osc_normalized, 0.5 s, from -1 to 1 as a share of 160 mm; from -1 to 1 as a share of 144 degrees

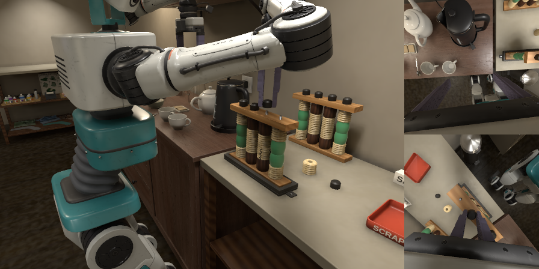R 412 -254 243, 0 0 -100, -60 80 0, 27. L 400 140 314, 0 0 -100, 0 -100 0, 128. Base. Camera -152 -771 443, 51 78 -37, 83 -56 -2

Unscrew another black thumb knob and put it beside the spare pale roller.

[0.322, 0.039, 0.078, 0.000, -0.001, -0.201, 1.00, 0.000, 0.000, 0.000, 0.000, 0.000, 0.000, -1.00, 0.000, 0.000, 0.000]
